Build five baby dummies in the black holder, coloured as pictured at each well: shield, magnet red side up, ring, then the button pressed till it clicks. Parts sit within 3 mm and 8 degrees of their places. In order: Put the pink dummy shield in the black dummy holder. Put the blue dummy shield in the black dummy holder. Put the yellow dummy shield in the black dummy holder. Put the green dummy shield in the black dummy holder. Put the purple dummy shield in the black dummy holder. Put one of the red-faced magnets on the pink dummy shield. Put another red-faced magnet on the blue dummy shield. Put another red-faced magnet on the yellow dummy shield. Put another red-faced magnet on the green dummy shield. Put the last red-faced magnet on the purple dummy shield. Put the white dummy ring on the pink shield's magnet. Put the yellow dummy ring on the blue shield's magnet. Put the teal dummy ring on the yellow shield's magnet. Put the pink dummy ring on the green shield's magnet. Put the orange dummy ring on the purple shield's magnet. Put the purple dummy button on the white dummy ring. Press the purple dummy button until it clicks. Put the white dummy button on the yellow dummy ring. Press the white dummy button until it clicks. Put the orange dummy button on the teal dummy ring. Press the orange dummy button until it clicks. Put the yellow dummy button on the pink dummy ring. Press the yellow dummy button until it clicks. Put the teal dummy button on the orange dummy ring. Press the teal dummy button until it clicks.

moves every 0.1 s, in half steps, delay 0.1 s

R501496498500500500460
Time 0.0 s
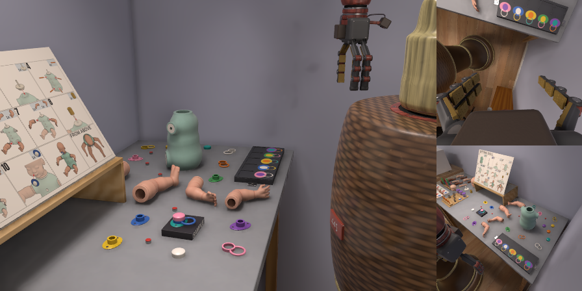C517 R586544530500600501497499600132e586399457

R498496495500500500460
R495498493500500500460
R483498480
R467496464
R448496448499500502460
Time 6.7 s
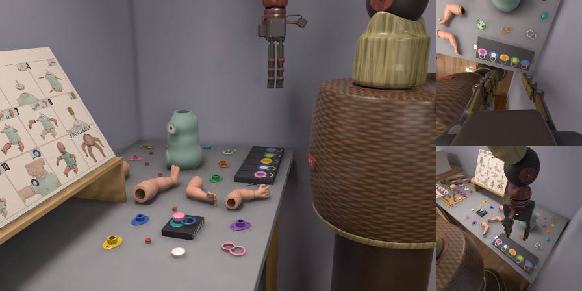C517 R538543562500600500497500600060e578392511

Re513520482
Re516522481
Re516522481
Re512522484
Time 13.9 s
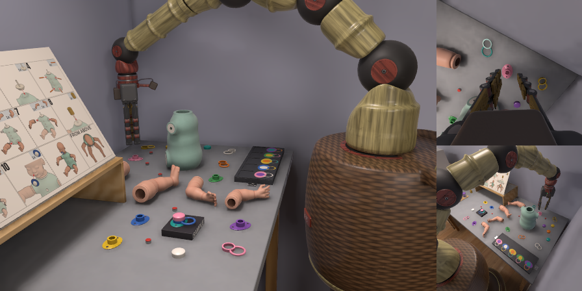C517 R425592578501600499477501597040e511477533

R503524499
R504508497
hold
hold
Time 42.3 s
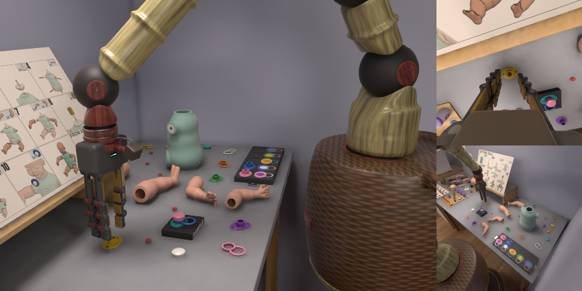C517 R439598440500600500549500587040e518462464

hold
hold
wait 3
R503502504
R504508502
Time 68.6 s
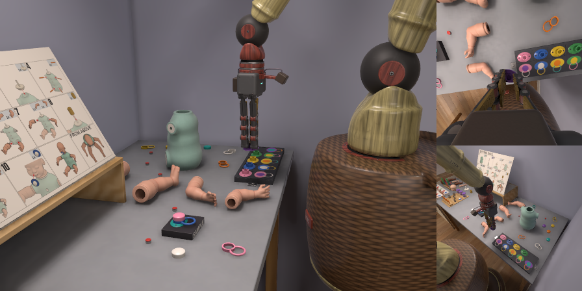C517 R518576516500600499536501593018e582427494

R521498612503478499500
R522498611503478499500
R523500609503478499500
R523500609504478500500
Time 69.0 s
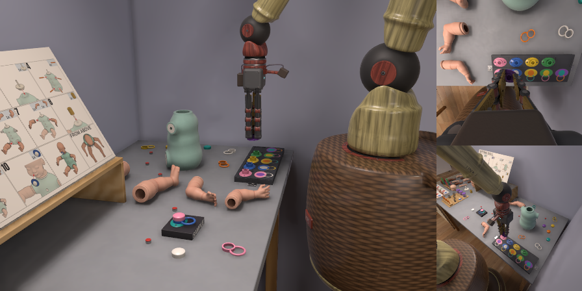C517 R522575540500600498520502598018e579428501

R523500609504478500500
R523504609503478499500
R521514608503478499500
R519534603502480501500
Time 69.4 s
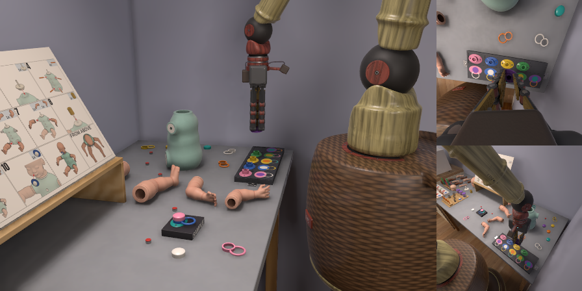C517 R527576563500600499504501600018e575430512

R519554594502482501500
R517568575503486499500
R513572555504488500500
R510562529
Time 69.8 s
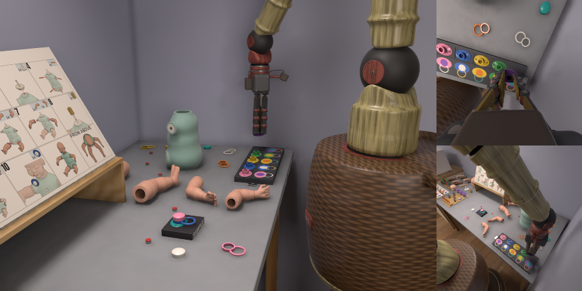C517 R530587583500600498491502600018e569438528

R505546512
R504526502
R503510499
R501502498500498500500
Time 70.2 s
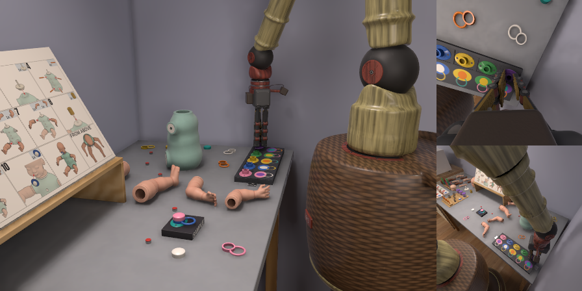C517 R531598588500600500488500599018e565444536

hold
R501498498500500500500
hold
hold
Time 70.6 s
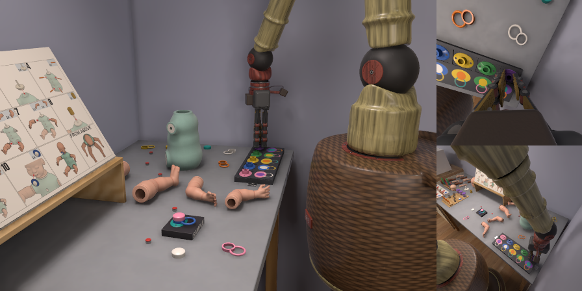C517 R531598588500600500488500599018e565444536

hold
hold
R503496495
hold
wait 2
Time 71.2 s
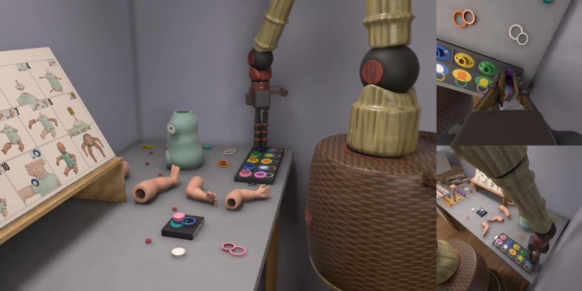C517 R531598587500600500488500599018e565444536

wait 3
R503500499
R503502499
R503504499
R503504499
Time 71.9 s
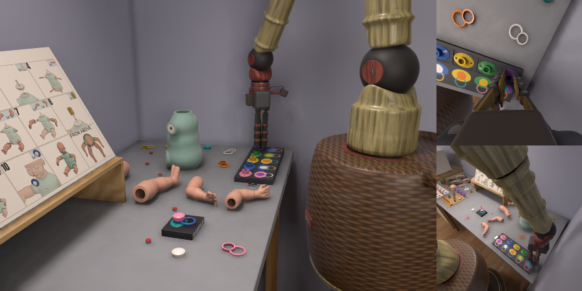C517 R531599587500600500488500599018e565444536

R503504499
hold
R502500496
hold
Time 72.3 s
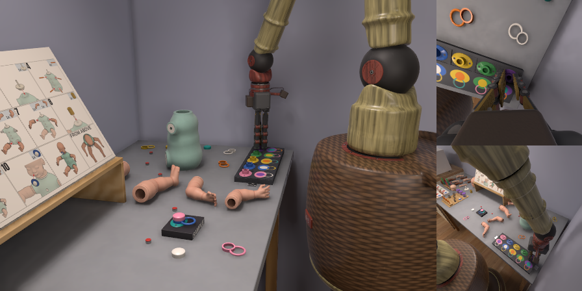C517 R531600587500600500488500599018e564445537

hold
R504498497500500500510
R504496497500500500511
hold
R501496498
hold
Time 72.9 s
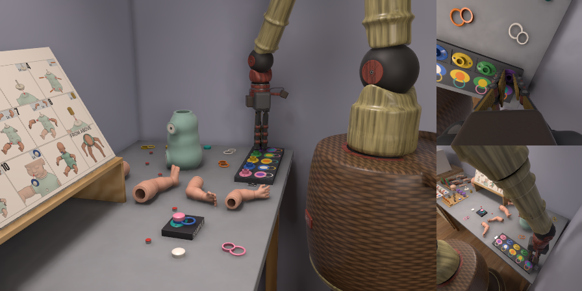C517 R531600587500600500488500599018e564445537

hold
hold
hold
hold
R503486499
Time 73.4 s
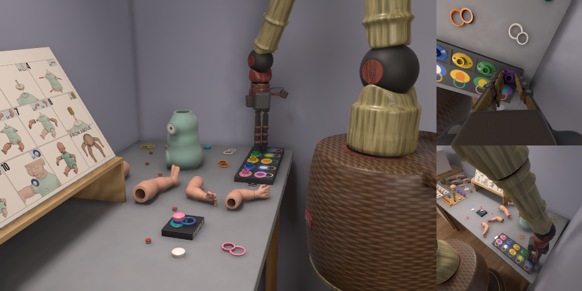C517 R531600587500600500488500599029e564445537

R501472498
R495444493
R483422485500498500500
R463412475500496500500
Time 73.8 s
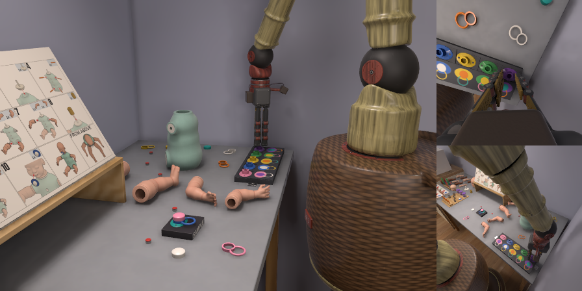C517 R531594587500600500488500599029e566442533

R447414463
R436418458498496499500
R431424455498494499500
R429426454499494502500
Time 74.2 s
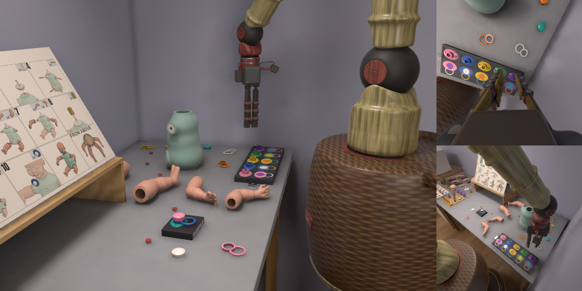C517 R522578581500600501486499599029e568434522

R427428453499494502500
R426430451497494501500
R423438449497494501500
R415458445499494502500
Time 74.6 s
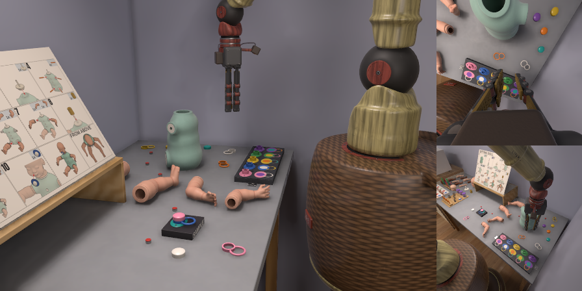C517 R504561570500600501481500598029e567430514

R410478443499492502500
R409490440499492502500
R409496440497494501500
R409498440497494501500
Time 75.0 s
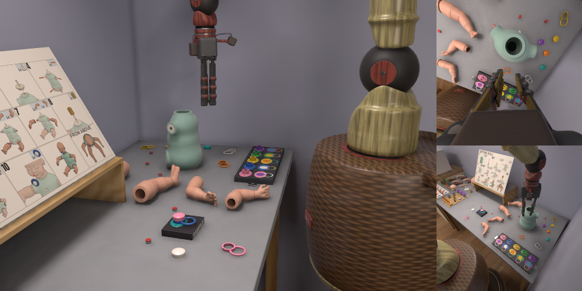C517 R488555560500600501476499597029e561431511

R411498441499492502500
R411500441499492502500
R414508443499494502500
R428534452499494502500
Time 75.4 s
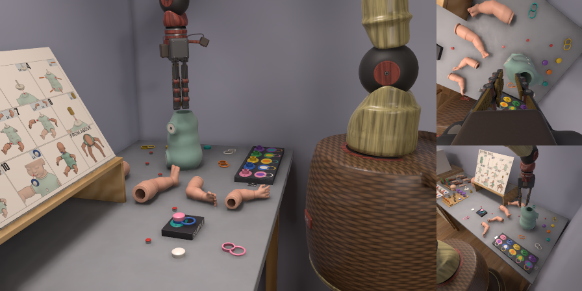C517 R465555546501600500471500596029e549435509

R443558461
R467576477499498502500
R486584489
R499590497
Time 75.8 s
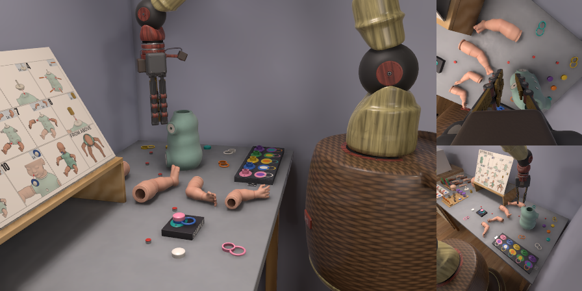C517 R452567538501600500468500595029e537442509

R503588499
R503586499
R503580499
R503564499
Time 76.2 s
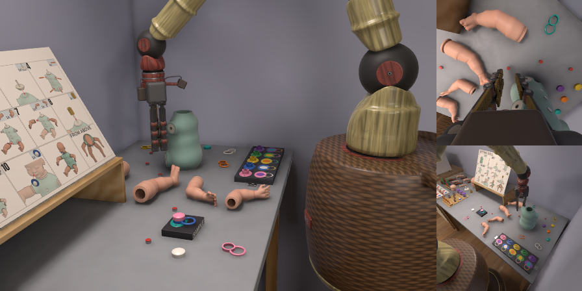C517 R452586537501600500468501595029e529450512

R503544499
R503524499
R503510499
hold
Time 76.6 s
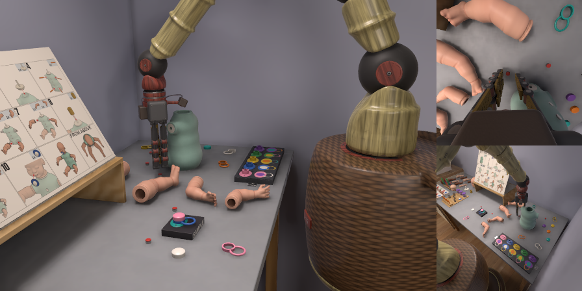C517 R452597537501600500468501595029e524456513

hold
hold
R504504497502500501489
R504510495
R504516495
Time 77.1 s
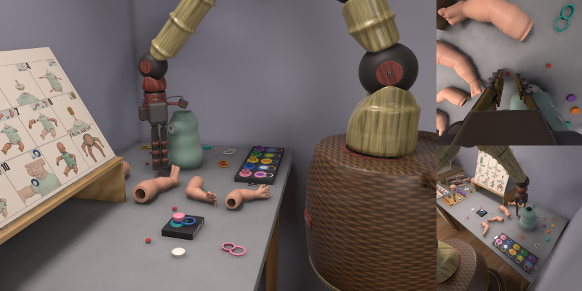C517 R452598537500600500468500595029e524456513

R504518495
R504516495
R504512497
hold
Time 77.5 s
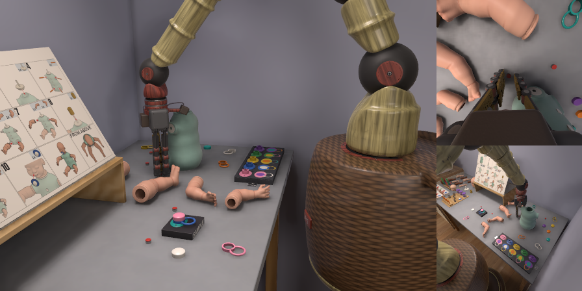C517 R452603537500600500468500595019e522458513

R503500499
hold
hold
R501498498500500500489
hold
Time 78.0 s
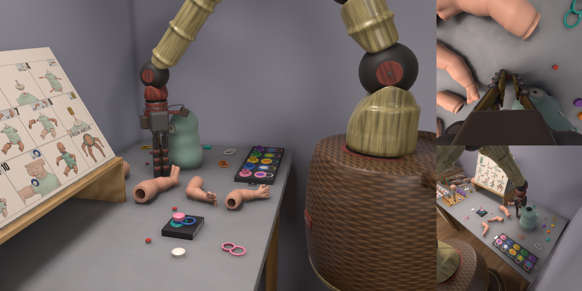C517 R452604537500600500468500595018e522459513

hold
R503496499
hold
hold
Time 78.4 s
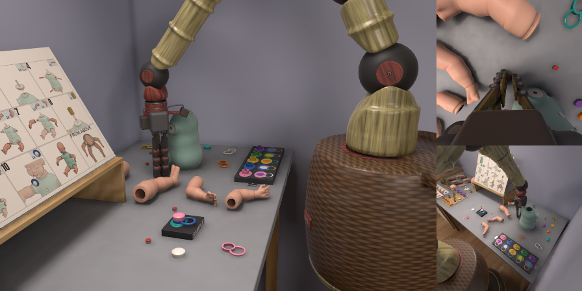C517 R452604537500600500468500595010e522459513

hold
R503496499500500500497
hold
hold
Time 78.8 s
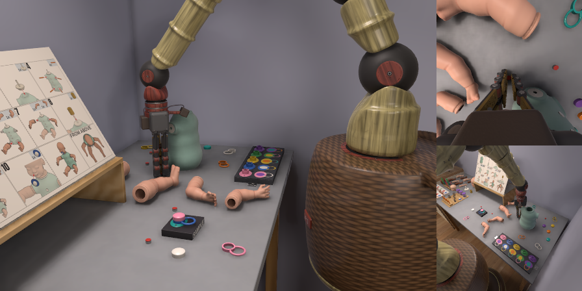C517 R452604537500600500468500595009e522459513

R501488498
R502474496
R507450495
R518430491500502500500
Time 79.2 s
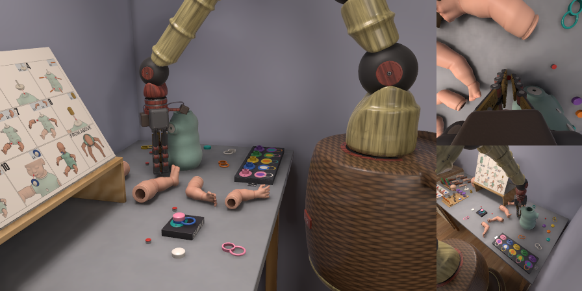C517 R452601536500600500468500595009e523458513

R536422480500506500500
R554426471500508500500
R575446465500512500500
R588466465498514499500
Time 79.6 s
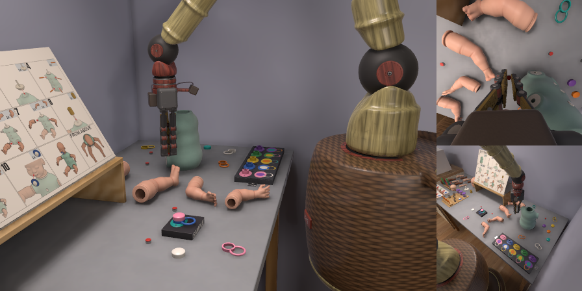C517 R461586532499600501472499596009e534446509

R595486469499516497500
R598494477499516497500
R599498484499514497500
R603500490499514497500
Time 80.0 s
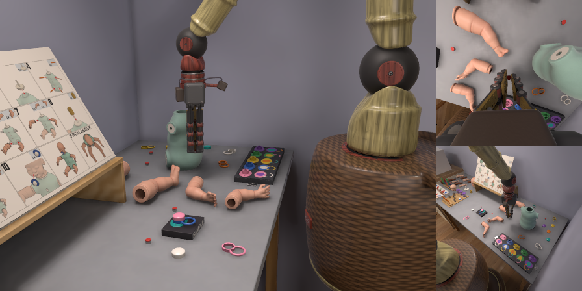C517 R479583526499600500482500598009e548438504

R603504499501516498500
R601512507500516500500
R594526512498514499500
R584536514499512497500
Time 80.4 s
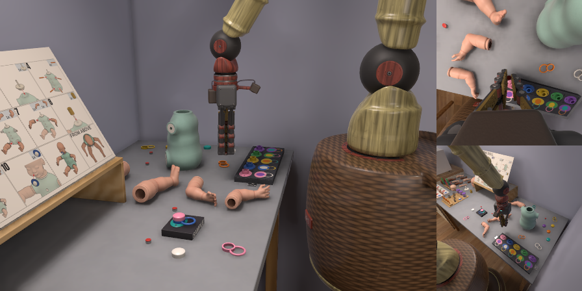C517 R503585526499600500495500600009e562433502

R565540514501510498500
R543538512501506498500
R525530508501504498500
R512522503
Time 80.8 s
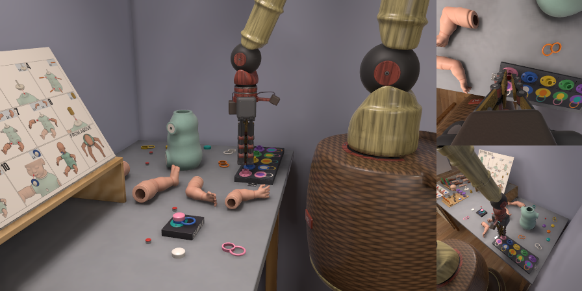C517 R515594529500600500501500600009e563435505

R504510500
R501502498
hold
hold
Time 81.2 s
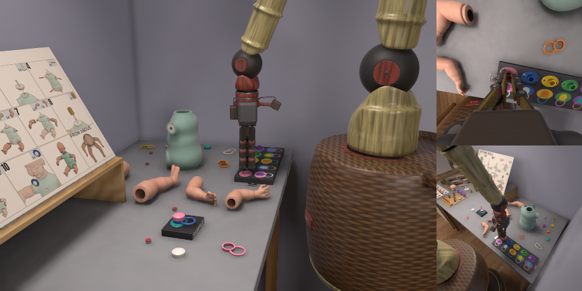C517 R516597529500600500502500600009e561436506

hold
hold
R502498501
hold
R502498501
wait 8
R498496499
R496496500
